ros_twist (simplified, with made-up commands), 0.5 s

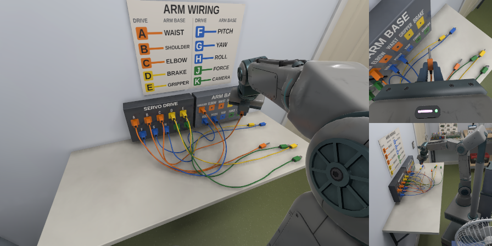R 549 -24 151, 47 -16 -87, -30 -95 1, 13. Base. Head 6 36. Camera 10 159 464, 81 9 -58, 11 -99 0

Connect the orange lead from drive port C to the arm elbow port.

twist: {linear: {x: -0.025, y: 0.108, z: -0.022}, angular: {x: 0.00, y: -0.01, z: 1.09}}
gripper: {position: 0.000}
cmd_vel: {linear: {x: 0.000, y: 0.000}, angular: {z: 0.000}}
head: {pan: 0.00, tilt: 0.00}
